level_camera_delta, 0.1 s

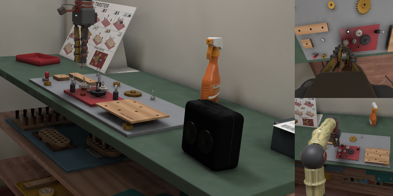R -218 290 1578, 0 100 0, 53 0 -85, 14. Base. Camera 435, 2 26 97, 100 -7 0

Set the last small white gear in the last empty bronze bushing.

R511504454499502500494 B500500500
